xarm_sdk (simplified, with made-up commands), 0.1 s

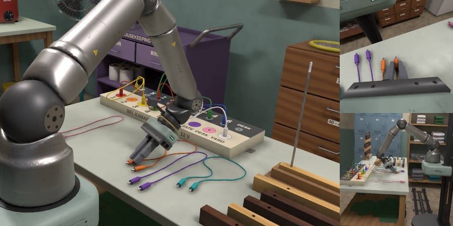R 403 94 17, -71 22 -67, 30 95 -1, 11. Camera -323 -643 573, 70 60 -37, 67 -74 6
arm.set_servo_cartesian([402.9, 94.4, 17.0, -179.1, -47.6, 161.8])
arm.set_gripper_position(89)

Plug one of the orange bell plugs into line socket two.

arm.set_servo_cartesian([408.2, 96.3, 40.5, -179.2, -44.8, 162.9])
arm.set_gripper_position(4)
